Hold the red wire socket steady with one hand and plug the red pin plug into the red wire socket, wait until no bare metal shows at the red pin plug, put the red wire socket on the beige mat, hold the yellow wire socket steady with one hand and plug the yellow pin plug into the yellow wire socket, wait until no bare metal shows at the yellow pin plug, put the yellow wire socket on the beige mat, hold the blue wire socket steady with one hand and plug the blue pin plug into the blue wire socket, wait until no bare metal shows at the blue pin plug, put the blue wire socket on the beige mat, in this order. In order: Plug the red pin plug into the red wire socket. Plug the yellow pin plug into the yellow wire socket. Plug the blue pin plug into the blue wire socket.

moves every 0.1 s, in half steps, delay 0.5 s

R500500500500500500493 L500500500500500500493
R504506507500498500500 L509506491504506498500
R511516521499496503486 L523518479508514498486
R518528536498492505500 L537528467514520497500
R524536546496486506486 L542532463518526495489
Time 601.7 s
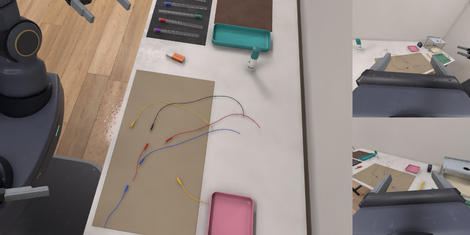C557 R451662300594522526529489405110e367588324 L464657430569519430434476429110e392587431

R529542552496482509500 L543532460520530494500
R533546560496480509494 L541532461521530494494
R531546561496480509500 L536530466520530494500
R530550563495478512493 L536530466520532494493
R532548562493476513500 L535528467521530494500
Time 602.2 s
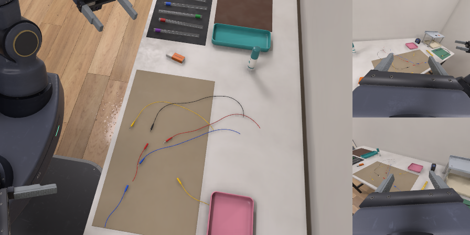C557 R454666306592525530534488407090e367587320 L470661425561523424426482435090e395587437

R531546561493474513493 L531526468521530494493
R529548561494474514500 L529524469520530494500
R529548561496474513493 L530524471520530494493
R530546563495474512500 L530524471521530494500
R532548562493476513493 L530524471521530494493
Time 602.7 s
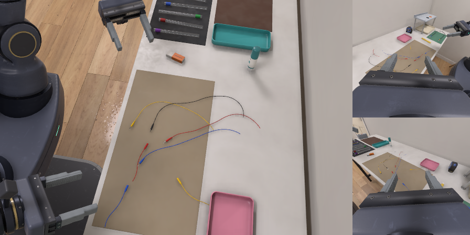C557 R463679323582535546553489416076e377589298 L481670415538536414409497459076e406591451

R530548563493476513500 L527524473520530494500
R528546564495476512493e592552473 L527524473520530494493
R528544560497478511500e587554482 L528524472520530494500
R526542554496482509493e582550494 L527524473520530494493
R522540552495484507500e574546500 L527524473521530494500
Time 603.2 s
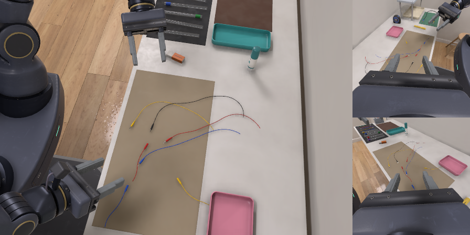C557 R472692340563547562573492432056e399598279 L490677407515551415401508487056e419596457

R520534544496486506494e563544504 L528524472521530494493
R516530537498490505500e550538506 L530526471520530494500
R514524531497492504493 L530528471520530494494
R508518525499494503500 L528528472521530494500
R506512517500498500493 L529528469521532494493
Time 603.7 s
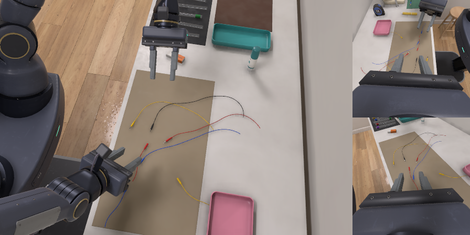C557 R480705357544556570586497449041e424611274 L498684399494566425402512518041e435602458

R502506508500500500500 L527536468520532494500
R499502503500500500493 L519542470520530494493
L510550470520530492500
L502556472520530492500
L494556479517526494500
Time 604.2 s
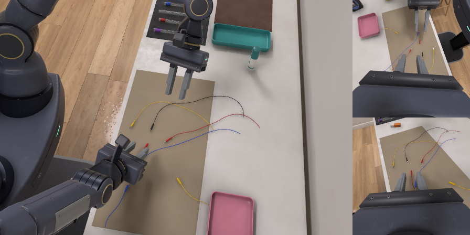C557 R484712365536559573590500456028e436621275 L506691392480578441411511545028e451609450

L487552484513522495500
L486540489510516497500
L487528493506508499500
L491516496504502498500
hold
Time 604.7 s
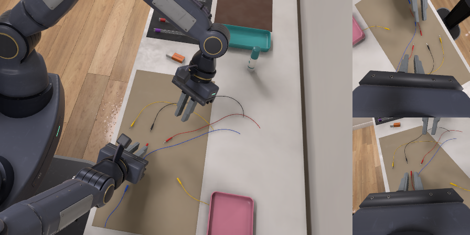C557 R485713366536559573590500456014e438622276 L510706383470590467431504572014e464617437

hold
hold
hold
hold
R496498502 L498496501
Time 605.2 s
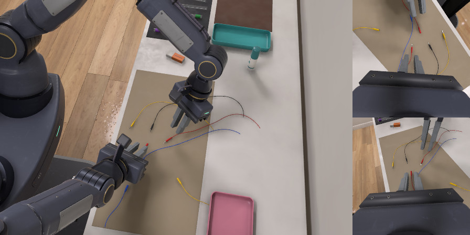C557 R485713366536559573590500456014e438621276 L508714381469592476438500579014e468620431

hold
R496498502
hold
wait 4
R505510513500498500500 L487510493
R510520524 L477522485
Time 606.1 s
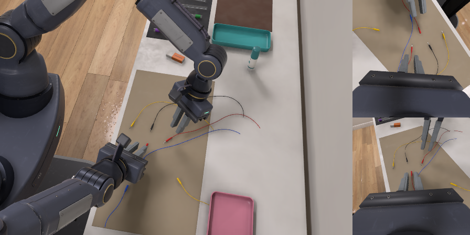C557 R484713366536559573590500456014e438621276 L508714381469592476438500579014e468620431

R509526527498498501500 L476528483
R507526523 L480526488
R506522515500498500500 L486522491
R504516507 L491518496
R498512501 L494512496e509512504
R496508502 L497508499e507510505
R496506502
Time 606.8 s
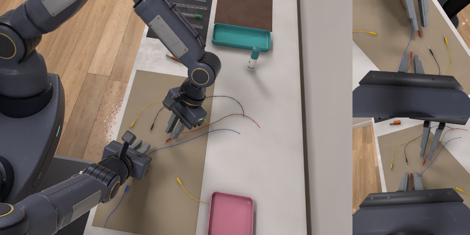C557 R486717370534559573590500457014e443623281 L504719378469592476438500579014e468620430

hold
hold
R498504501500500500486 L499502503500500500486
hold
R498504501498500501500
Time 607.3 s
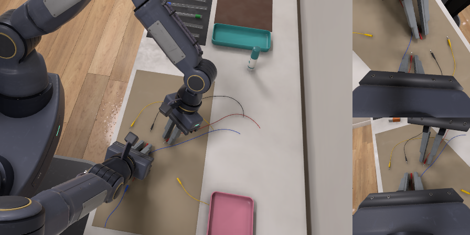C557 R487721372534559573591500458014e447626284 L502722377469592476438500579014e470622430

hold
L500502500
hold
hold
hold
L497492504494494492500
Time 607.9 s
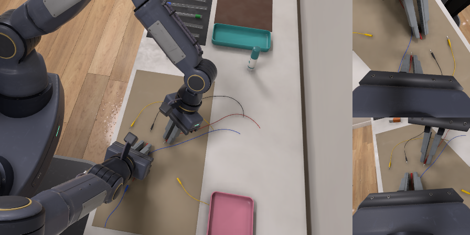C557 R487721372534559573591500458005e447626284 L502722377469592476438500579005e470622430

L498482505488490486500
L496478506485486479500
L496484506481484476500
L497488508480482474500
R500500500 L497488508480482474500
R504484503 L497490508480484474500
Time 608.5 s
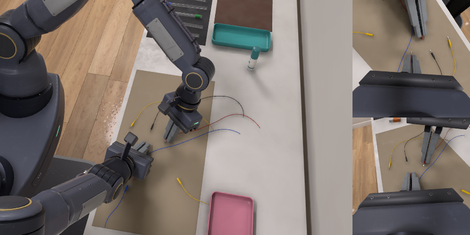C557 R487721372534559573591500458004e447626284 L502722378473592472436504577004e469621431

R508468507 L497492508479482472500
R521462514500498500500e490508476 L496492509479482472500
R531466518500496500500e500500500 L496492509478482475500
R536480518e509486531 L497494508478482475500
R530492519500498500500 L497496511479482472500
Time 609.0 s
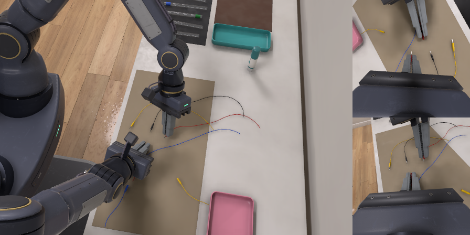C557 R487721372534559573591500458004e447626284 L502718379497590456430529565004e459613443

R521500514 L495496512479482472500
R513500507 L496494513480484474500
R505500502 L496492513486488482500
R500498500 L497494513493494490500
L496496506495498496500
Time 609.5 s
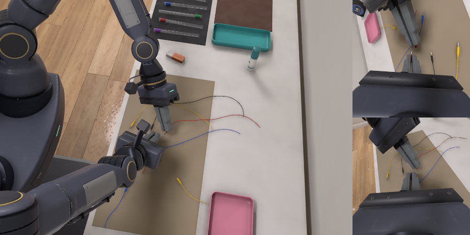C557 R494714375533559574591500459004e446623285 L501716381527577442431558545004e452615459

hold
hold
hold
hold
hold
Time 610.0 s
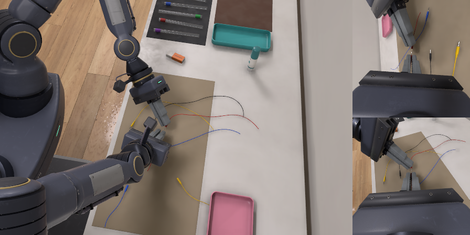C557 R497714378532559574592500460004e448622289 L501715386548561436440575527004e448628476

hold
R498500496
hold
hold
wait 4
L496500493
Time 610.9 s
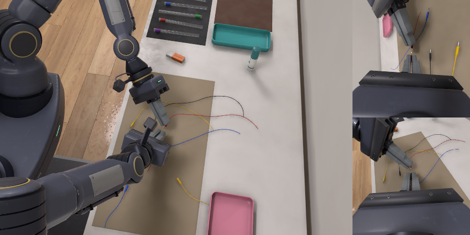C557 R497714377532559574592500460004e448622289 L501715385548560436440576526004e448629478

L494500488
L494500488
L494498492
L495498494
L496498493
R498498501 L495498491
L494498492
L495498494
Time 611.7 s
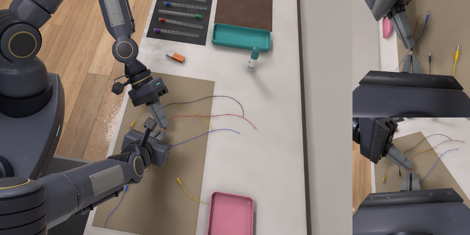C557 R497714377532559574592500460004e448622289 L500715384548560436440576526004e449629476

hold
hold
hold
L493500490
L492500484
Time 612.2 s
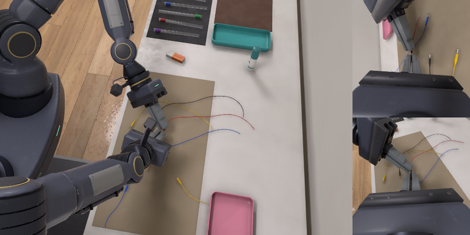C557 R497714377532560574592500460004e448622290 L499715382548560436440576526004e450628475

L490498480
L488498481500502500500
L491498487
hold
L495498496
L497498504
L500500504
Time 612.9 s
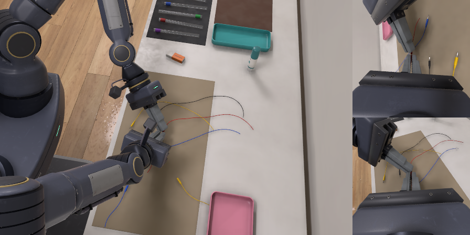C557 R497714377532560573592500460004e447622290 L499715380548560437440576526004e452628473

L500500504
hold
hold
hold
L499498498500500500515
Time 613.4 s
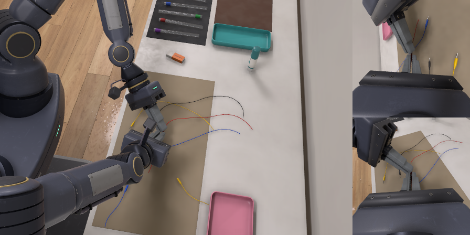C557 R497714377532560573592500460004e447622290 L499715381549560437440576526004e451627473

L498498501500500500510
hold
L497500499
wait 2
L496492506501500502500
L491482518504500507500
R498504501 L492480524507500514500
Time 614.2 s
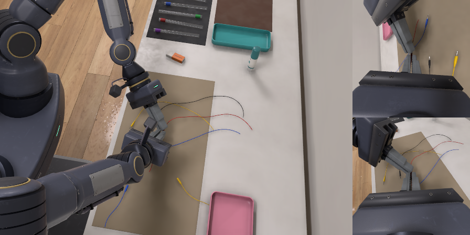C557 R497714377532559574592500460004e448622290 L499715381548560436440576526005e451628474

R497516504 L498484521512500523500
R500524504 L505488518513500529500
R503526505 L508486516514500531500
R501522506 L512488514514500531500
R500518504 L514490513515500533500
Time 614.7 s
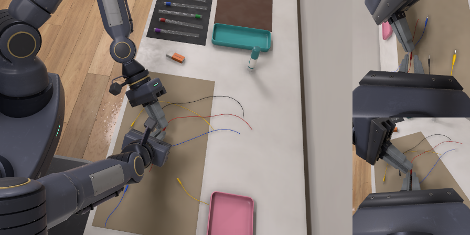C557 R497714377532559574592500460004e448622290 L498714383546562437438574527014e448625474

R499510503500500500515 L516494514514500531500
R498504501500500500510 L519494515515500528500
L514496513511500521500
hold
L499500503501500502500
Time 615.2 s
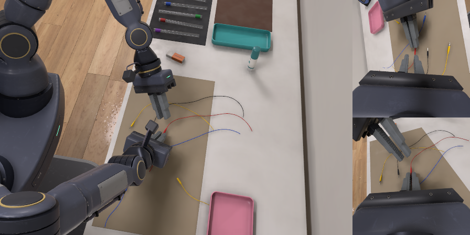C557 R498719379532559574592500460004e452630286 L499711388530577444423555534014e444608458

hold
hold
L499498498
hold
hold
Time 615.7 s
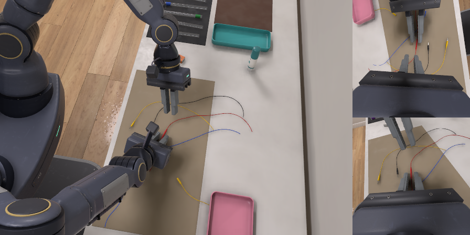C557 R498721379532559574592500460014e452632286 L504709391510588453413530538014e447605449

hold
hold
hold
R496478493497496499500 L486498503502500504500
R496458484492490497500 L471498506505500506500
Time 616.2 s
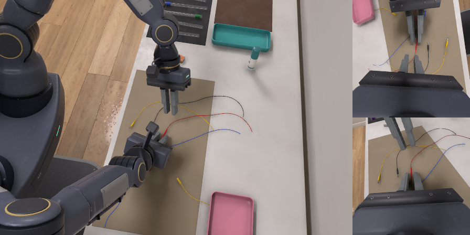C557 R498721379532559574592500460014e452632286 L504709391510588453413530538014e447605449

R501450475486480498500 L460498509506500508500e487492500
R507458465481474498500 L455498509508502512500
R512470458477472498500 L451498509511502517500
R517482453475470499500 L446498508512502519500
R518492457477470498500 L448502509511502517500
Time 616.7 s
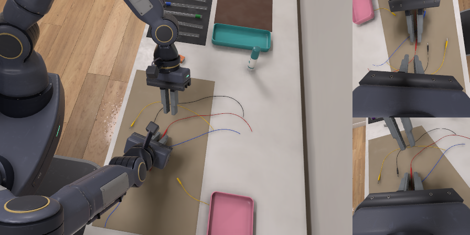C557 R498721379532559574592500460014e451629288 L504709391510588453413530538014e447605449

R518496460477470498500 L453504508510502515500
R518498460477470498500 L460506505509502513500
R518498460476470497500 L463508503508502512500
R517500462476470497500 L473512500
R517498462477470498500 L481512498503500505500
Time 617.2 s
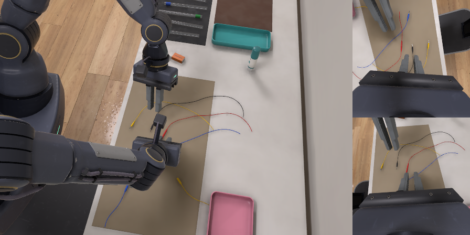C557 R501710369516572568598493484014e443610308 L491709394497592461410515541014e443602447

R518500460477470498500 L487512497
R520500456477470498500 L494510496
R519500454477470498500
R521500453477472498500
R520508456480474497500
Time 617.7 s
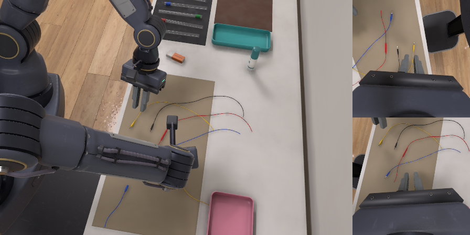C557 R505710359502584554599491511014e445611315 L481711395487594468410502543014e442601445

R518514460483476497500
R509518473488486499500
R501520488493494499500
R499512498
hold
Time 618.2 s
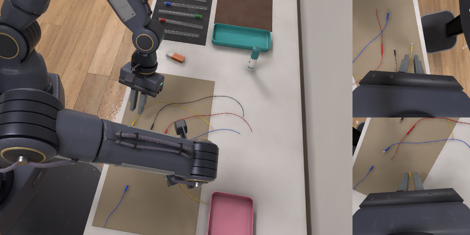C557 R512710346490594531591496542014e450615321 L479714395485594469410500543014e444601444

hold
hold
hold
hold
hold
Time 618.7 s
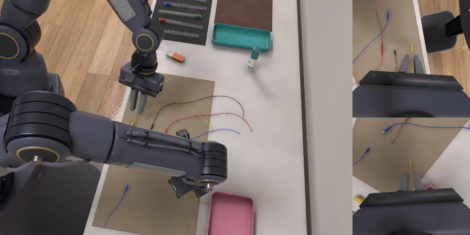C557 R514714340487597520585500553014e453619322 L479714395485594469410500543014e444601444

R491510509 L491512487
R483522520 L487524475
R482528523500502500500 L486528473
R487526518 L487528480
R490522512 L491524487
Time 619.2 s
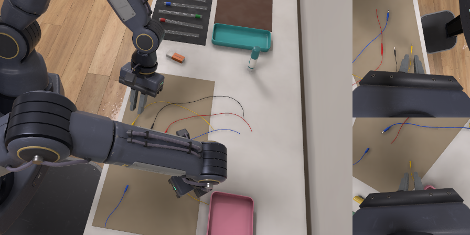C557 R514714340488597520585500553014e453619323 L479714395485594469410500543014e444601444

R495516507 L495516494
R496512502 L496510497
R497508499 L497508499
hold
R497502499
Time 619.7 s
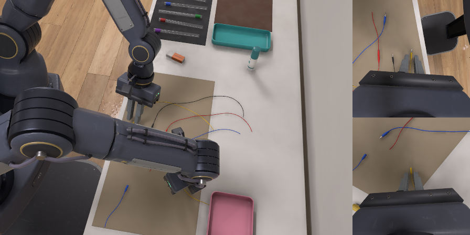C557 R512719344488597520585500552014e453620325 L477719391485594469410500543014e449604441

R497502499500500500486 L500502500500500500486
hold
hold
hold
hold
